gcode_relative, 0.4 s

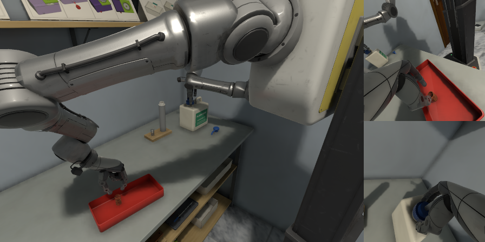R 759 -171 193, 0 2 -100, 81 -58 -1, 54, tips 13 16 134, 26 86 135, 7 86 135, -11 44 72. L 405 436 80, -10 1 -100, 7 100 0, 16, tips 15 -28 134, 17 -72 135, 7 -48 69, -11 -46 63. Base. Camera -183 546 629, 74 -51 -44, -57 -82 0

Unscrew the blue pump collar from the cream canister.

T1 G91 G1 X0.2 Y0.6 Z-0.5 A0.0 B0.1 C-35.2 S44.7
T1 M100 (thumb) 0.8 4.5 -0.2
T1 M100 (index) 0.0 -5.1 0.0
T1 M100 (middle) 0.0 -5.3 0.0
T2 G91 G1 X8.7 Y-18.3 Z71.8 A-0.1 B-2.0 C0.1 S18.6
T2 M100 (middle) -1.0 0.0 6.4
T2 M100 (ring) 0.0 1.0 5.5
